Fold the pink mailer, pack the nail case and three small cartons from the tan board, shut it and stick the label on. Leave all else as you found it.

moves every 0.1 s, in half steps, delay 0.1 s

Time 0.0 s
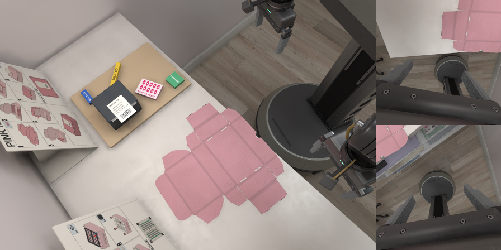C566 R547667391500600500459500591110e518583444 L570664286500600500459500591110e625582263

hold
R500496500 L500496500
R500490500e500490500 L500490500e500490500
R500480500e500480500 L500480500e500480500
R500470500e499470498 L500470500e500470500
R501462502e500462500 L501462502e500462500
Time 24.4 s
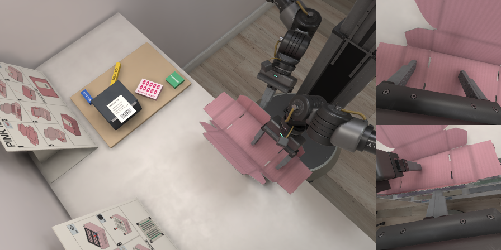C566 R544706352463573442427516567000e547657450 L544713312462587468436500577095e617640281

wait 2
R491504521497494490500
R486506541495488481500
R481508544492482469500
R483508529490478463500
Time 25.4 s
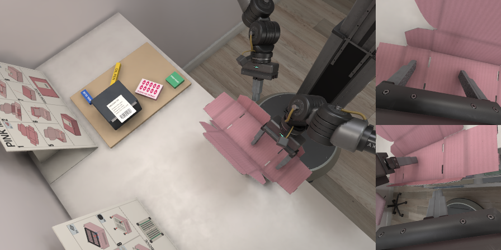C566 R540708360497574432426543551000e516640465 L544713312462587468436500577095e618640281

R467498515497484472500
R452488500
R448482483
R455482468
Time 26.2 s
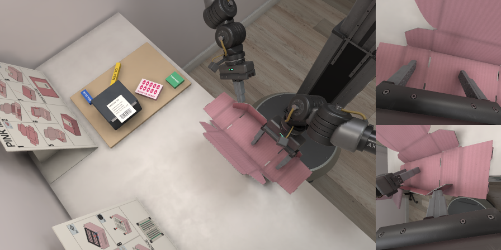C566 R528705355518570431430558541000e500631457 L544713312462587468436500577095e617640281

R529510451
R537514461
R527514478
R506502492
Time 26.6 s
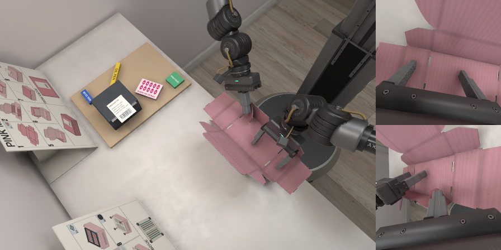C566 R533706346518570431430558541000e502636451 L544713312462587468436500577095e617640281

R472478497
R444456498500498500510
R429446514495490505508
R432450534491478513519
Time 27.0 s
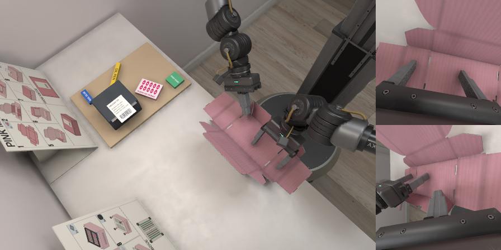C566 R529702345518570431430558541000e500634451 L544713312462587468436500577095e617640281

R442470540485462522500e457440532
R448488530480448528523e462450514
R450504521479442532500
R452510515479442532511
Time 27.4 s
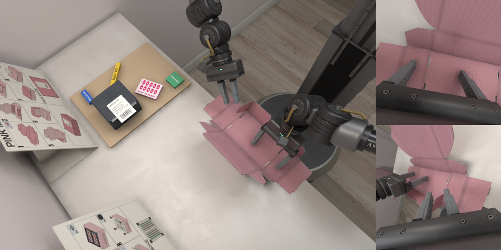C566 R518695352525567430415550518031e491623457 L544713312462587468436500577095e617640281

R455514510478442533500
R459518500478442533509
R462524487478442533500
R464528474479442532508
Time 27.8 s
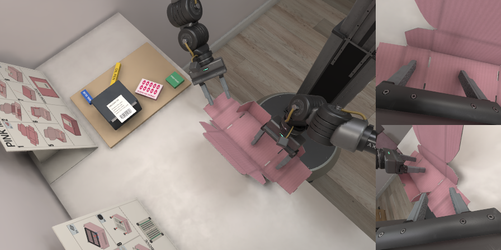C566 R509698354538563432408529475052e487619453 L544713312462587468436500577095e617640281

R477536459481446532500
R490542447483452529500
R509538448488470518500
R522528459496486507500
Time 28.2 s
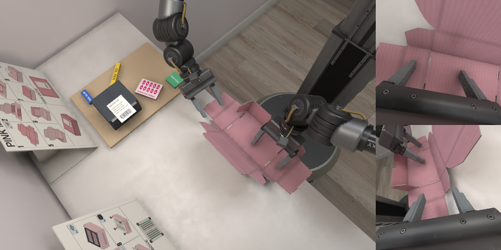C566 R504705346549564441422501437060e484621432 L544713312462587468436500577095e617640281

R535514493501498502500
R542506520
R549502531
R553502519e507506527
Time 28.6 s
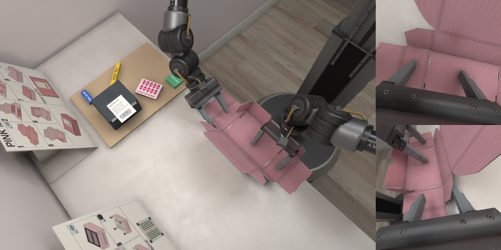C566 R510708344550564442424500435060e486622433 L544713312462587468436500577095e617640281

R553500498e506508509
R552502478500500500503
R549504465
R541506460
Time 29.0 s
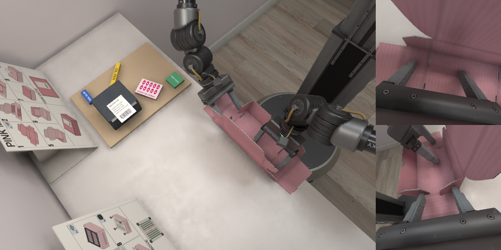C566 R521708345549565442424500435063e487624436 L544713312462587468436500577095e617640281

R529514470
R514522484500500500522
R505520495
hold
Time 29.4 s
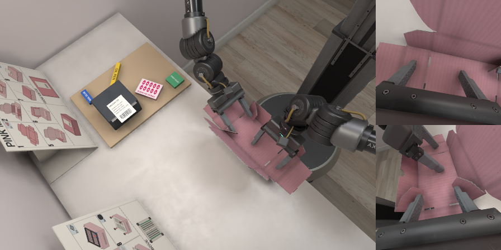C566 R528710339549564441424500435076e490628431 L544713312462587468436500577095e617640281

R498506501
R498508501
R498514501
R498520501
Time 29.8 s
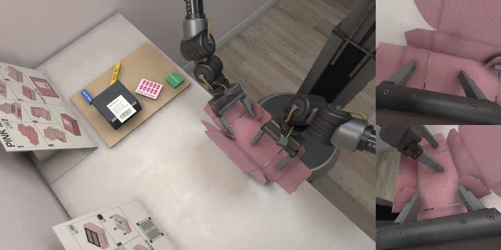C566 R528711339549564441424500435084e491629430 L544713312462587468436500577095e617640281

hold
R501514502
hold
hold
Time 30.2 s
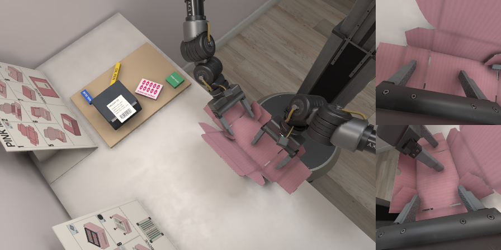C566 R528712339550563441424500435084e491630429 L544713312462587468436500577095e617640281

hold
hold
L506500509
L512486513504504499474e515506500
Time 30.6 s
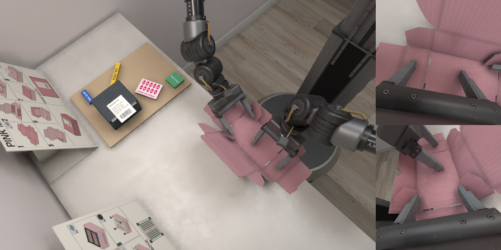C566 R528712339550563441424500435084e491630429 L544713312462587468436500577095e617640281

L511476512516508504500e527492476
L507470502528512511460e538474447
L506472498533516516461
R499514502 L503472497536518518460
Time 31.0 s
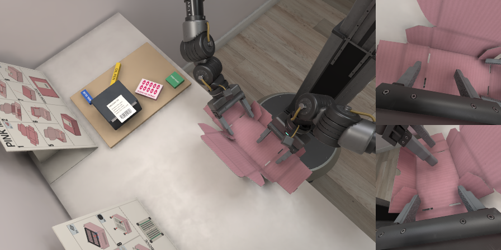C566 R528712339550563441424500435085e491630430 L546708314456588482441488580060e624637273

L503474497536518518466
L505472495536516518461
L511474487536516518500
L518476475536516520500
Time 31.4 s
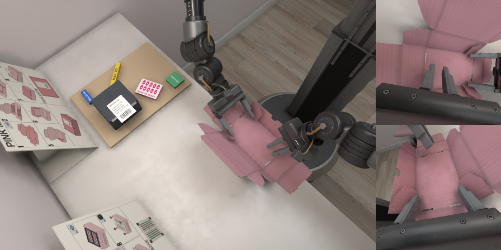C566 R528712338550563441424500435085e491630430 L547703314447585505452465580010e632632265

L532480450535516522500
L541486429533516522500e587456461
L528496410527512518500
L501508401522510513500
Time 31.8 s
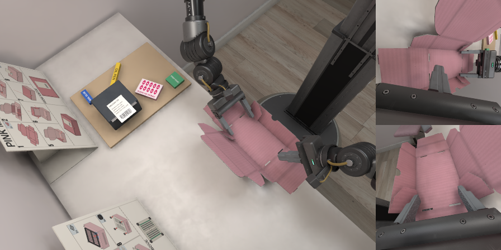C566 R528712338550563441424500435085e491629430 L553699305438573530467441574000e648625257

L466524408512506507500
L438538427
L422550477
L426554524
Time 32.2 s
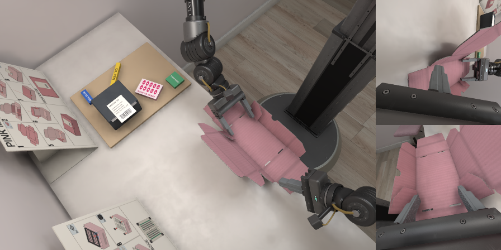C566 R528712338550563441424500435085e491629429 L549703287435565540474432569000e646622255

L468528537
L517502533e514502498
L541482531
L539478539
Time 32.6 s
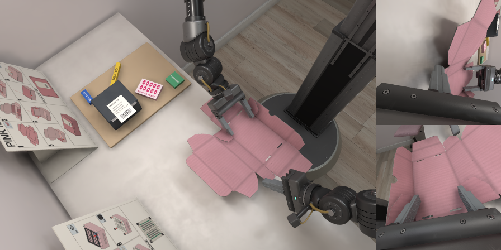C566 R528712338550563441424500435084e491629430 L541708290435565539474432569000e638627259

L521480550
L502486555
L485494554
L476504550
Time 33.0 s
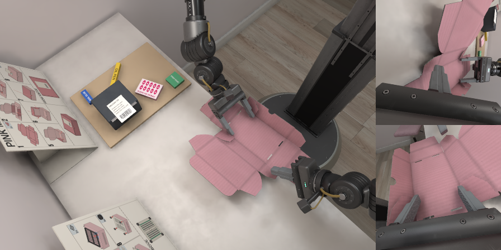C566 R528712339550563441424500435084e491630430 L546704299435565539474433569000e644627258

L466512542
L461518531
L471514516
L494504508
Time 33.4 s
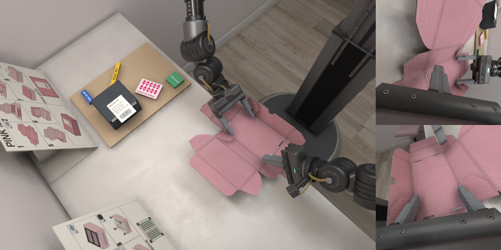C566 R528712339550563441424500435084e491630430 L541706308435565539474432569000e638631262

L532484512e530490488
L565466520e560482478
L582450499e578468467
L580448473e581456462
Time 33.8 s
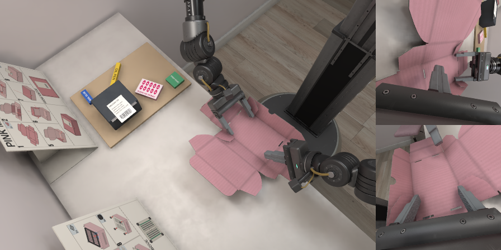C566 R528712339550563441424500435084e491629430 L545703311435566539474433569000e642630261

L581468454
L589500460
L595522485
L593530517
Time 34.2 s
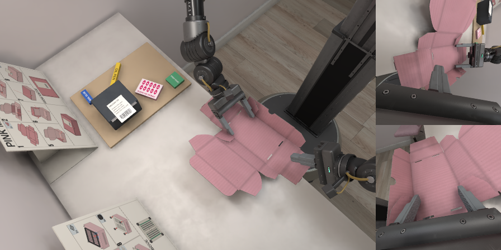C566 R528712339550563441424500435084e491629430 L565698304435566539473433569000e663622255

L575536551
L549542570
L504548580e487550538
L471550570e460554537
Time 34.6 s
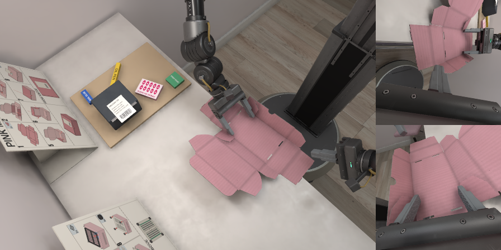C566 R528712339550563441424500435085e491629430 L578704312435565539474432569000e670625260

L461526527
L474496480
L468480457
L463476462
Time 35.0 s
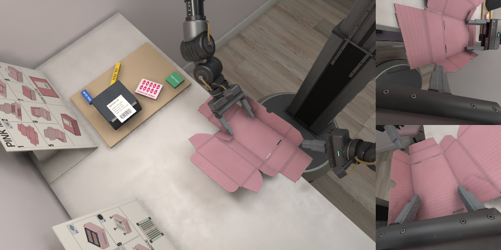C566 R528712338550563441424499435085e491629430 L574709319435565539474432569000e665630263

L453478479
L445482496
L443492513
L446498524
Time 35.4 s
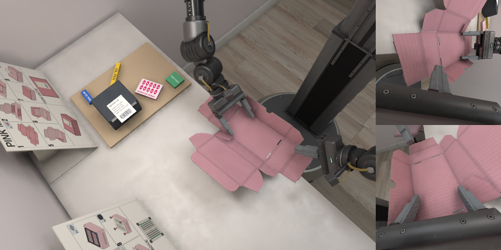C566 R528712338550563441424500435085e491629430 L564704315435565539474432569000e657630261

L460510535
L469516539e466524519
L483514529e477516514
L491502506
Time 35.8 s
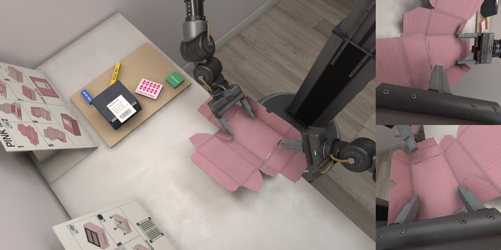C566 R528712338550563441424500435085e491630430 L557706321435565539474432569000e651634264

L488480470
L485460442
L508450430502500499500
L543454435505500495500
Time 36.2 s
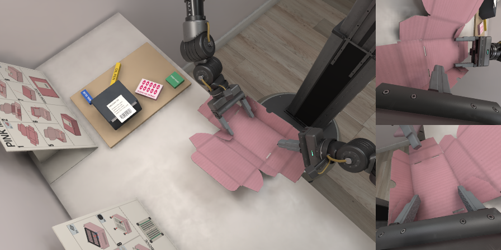C566 R528712338550563441424500435085e491629430 L554702317435565539474433569000e650631262

L571476440510500489500
L582502443514500484500e552450470
L587524444516500481500e546458478
L584532443516500481500e539466484
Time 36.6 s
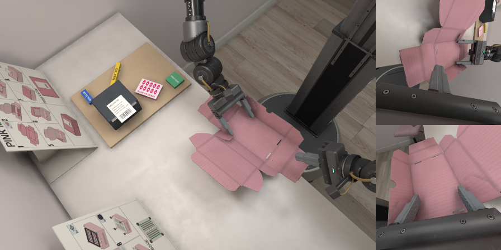C566 R528712338550563441424500435085e491629429 L566697305439567543469431565000e660621255

L574544443513502486500e531480492
L563550448510502491500
L541538467505500495500
hold
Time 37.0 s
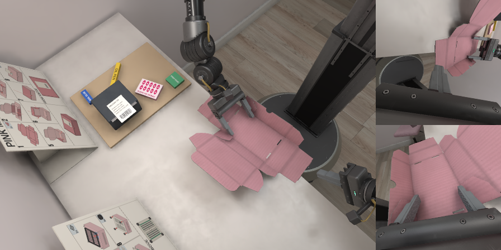C566 R528712338550563441424500435085e491630430 L581705293446568549463428559000e666616252

hold
hold
hold
L498502499
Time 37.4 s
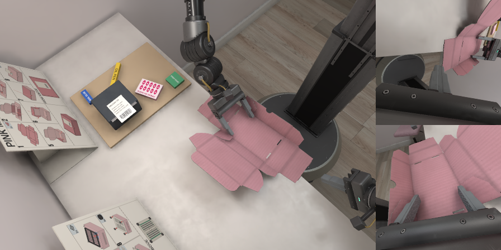C566 R528712338550563441424500435085e491630430 L583707292447569549462428558000e667617253

L480492501491500498523
L450476505478496493500
L420460511466494490540
L411456515460492490531
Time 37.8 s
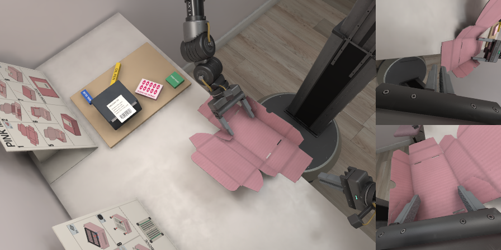C566 R528712338550563441424500435084e491630430 L579705292447573544460433562014e665616252

L415466524458488488533
L428486540457482486500e394528513
L436502556457478484517
L444512564457474484500
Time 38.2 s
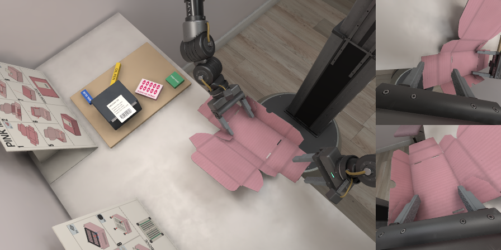C566 R528712338550563441424500435085e491630430 L562699299452587514448459575068e642621254

L451514566459474486512
L456514561463476487500
L454514555464476489509e401594650
L454528545468478490500e431590656
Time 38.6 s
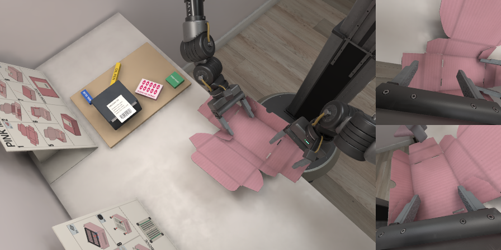C566 R528712339550563441424500435085e491629430 L552701312460590483433484573093e617636274

L458548536472480489500e447560628
L467554509481488490500e453510551
R499512502 L479550491e465482499
R499506502 L490544484e480476478
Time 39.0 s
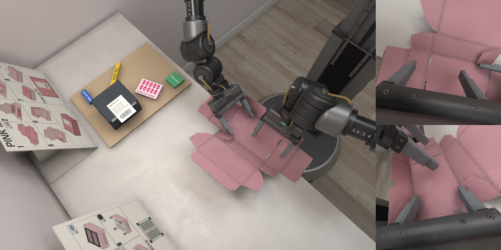C566 R528712339550563441424500435085e491629430 L544709317468587464425500566096e608641289

R501502502 L497536490e489484482
R501500502 L500520494500502500500e496490486
L502514491500504500500e495488483
L500512485502508499500
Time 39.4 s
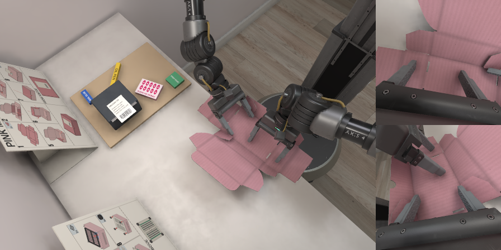C566 R528712339549564441424500435084e491629430 L543713316467587463425500566095e607639287

L499512480502512499500
L499514473502514499500
L499514473502514499500
L500514475502514499500
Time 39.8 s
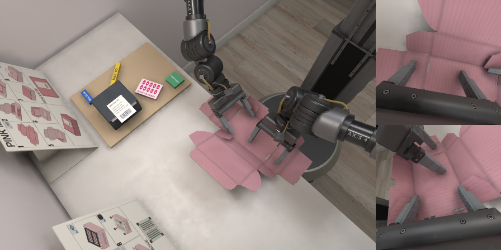C566 R528712339549564441424500436084e491629430 L543713315465587466430500571095e606636283

L498514476500512500500
L498514478500510500500
L499514480500508500500
R498504499
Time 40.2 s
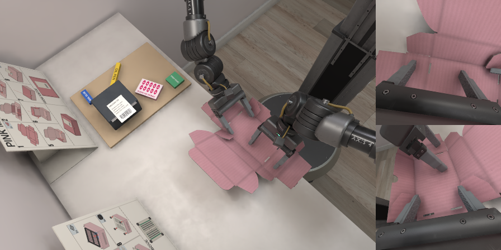C566 R528712339549564441424499436085e491629430 L542713312463587468435500576096e605632279

R498508499
R498512499
R498516499
hold
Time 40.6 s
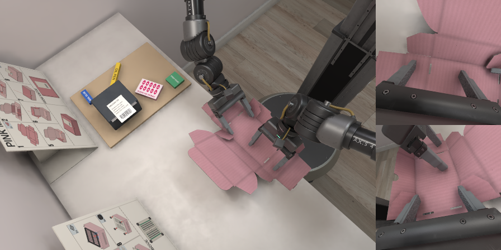C566 R528712339550564441424500435085e491629430 L542713311462587469437500577096e604631278

hold
hold
L507498496
L513484501504502499473
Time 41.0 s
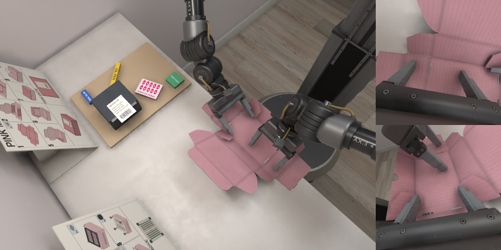C566 R528712339550563441424500435085e491629429 L542713311462587469437500577096e604631278

L511474503514504505500e520484466
L507470502525508510460
L504472499532510512460
L504474499534512512460
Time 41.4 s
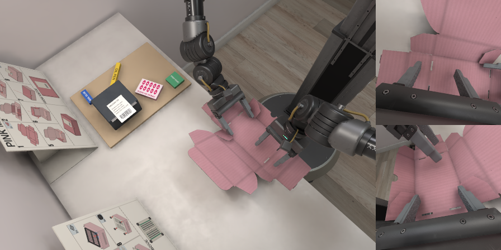C566 R527712339550563441424500435085e491629429 L544708312458588480440489579066e608628272

L505472497537512513460
L508472492539512515460
L513474478539514517470
L519478462539514517500e588468450
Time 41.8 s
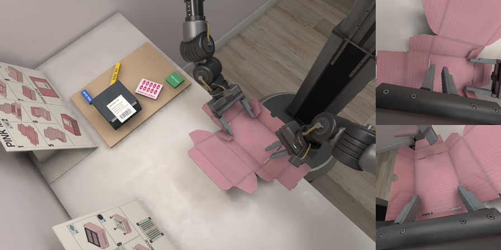C566 R527712339550563441424500435085e491629430 L546702311449586506448464577009e619621260

L530484441540514519500e596468454
L534492425540512519500e594470463
L527500412538512517500
L509506407537510515500
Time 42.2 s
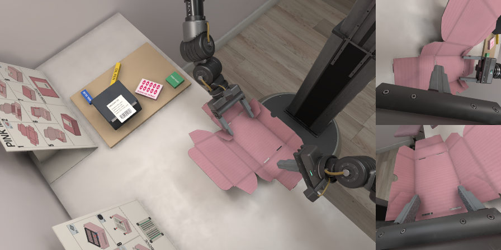C566 R528712339550563441424500435085e491630430 L552699299441574533461439568000e637615250

L483514409532508512500
L457522416527506509500
L438528427525506508500
L428532444525504508500
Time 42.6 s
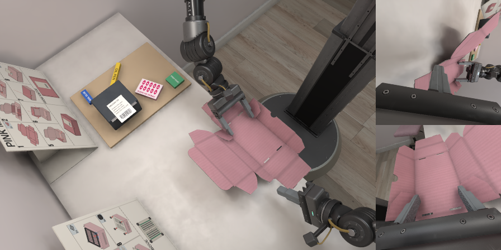C566 R528712338550563441424500435085e491630430 L547702281438560550470423556000e638615250

L420530486523504510500
L416526526520502511500
L426516548513502509500
L443506550508500506500
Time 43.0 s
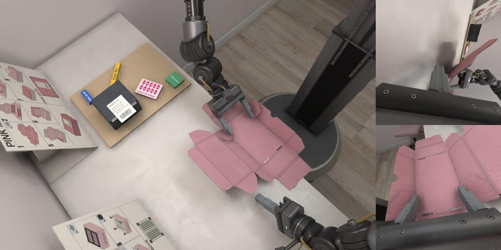C566 R528712338550563441424500435085e491630430 L532708280436547561477413544000e619624262

L452498548
L461498547505500503500
L483486546511502510500
L508472546516502514500
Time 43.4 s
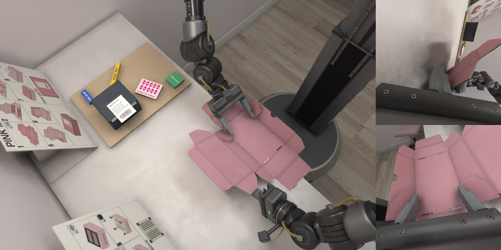C566 R528712338550563441424500435085e491630430 L523707290435543563480411540000e611628269

L530464542516502514500
L537468540511502512500e561500472
L535476530e549494473
L524486521e536494480
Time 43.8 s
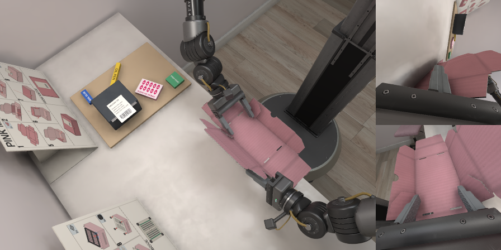C566 R528712339550563441424500435084e491630430 L529701299433531567489406532000e620630267

L503506497493498496500e510494491
L492528477481498490500
R496516501 L495536466474496486500
L506534467471494485500
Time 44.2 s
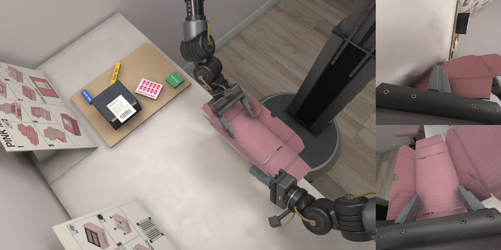C566 R528712339550563441424500435084e491629430 L530702297433538564485409539000e623628264

L519530470471494483500
L523522476471494485500
L521518478476494486500
L515512486483496490500
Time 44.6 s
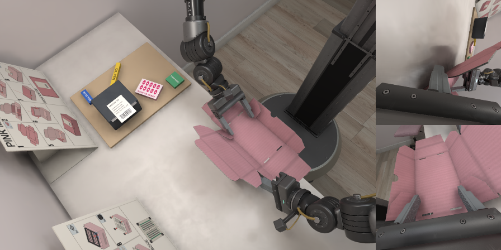C566 R528712339550563441424500435085e491629430 L534708292435557551474421555000e625624260

L508508490490498494500
hold
hold
hold
hold
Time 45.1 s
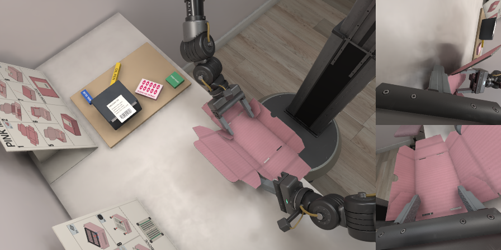C566 R528712339550563441424500435085e491629429 L535709290437562547471425560000e626622258

hold
L494502500
hold
hold
hold
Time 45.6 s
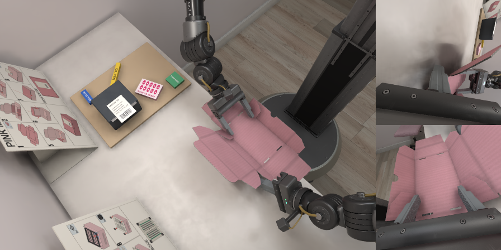C566 R528712339550563441424500435085e491629430 L535709290437562547471425560000e626622258

L518506504486498504500
L536508509477496506500
L547500515480496503500
L542484520490498503500
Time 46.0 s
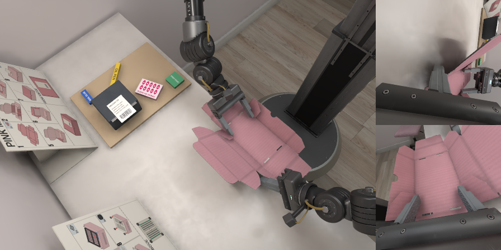C566 R528712339550563441424500435084e491629430 L541709292434565538471432567000e633622256

L530476527
L518474537e518488489
L503478543e501494496
L492484548
